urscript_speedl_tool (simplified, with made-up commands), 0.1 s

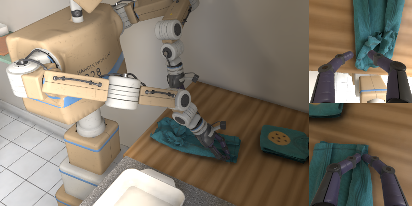R 259 796 796, 68 73 -9, -26 13 -96, 0, tips 0 -6 147, 0 10 148. L 102 714 973, 17 98 -14, -38 -7 -92, 29, tips 0 23 146, 0 -22 147. Base. Camera 1720, 0 58 81, 100 0 0

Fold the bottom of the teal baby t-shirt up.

right: speedl(in_tool([-0.004, 0.001, 0.002, 0.00, 0.00, 0.00]), a=5)
right: rq_move(255)
right: set_thumb([0.000, 0.000, 0.000])
right: set_index([0.000, 0.000, 0.000])
left: speedl(in_tool([0.000, 0.000, 0.000, 0.00, 0.00, 0.00]), a=5)
left: rq_move(197)
left: set_thumb([0.000, 0.000, 0.000])
left: set_index([0.000, 0.000, 0.000])
set_base([0.000, 0.000, 0.00])
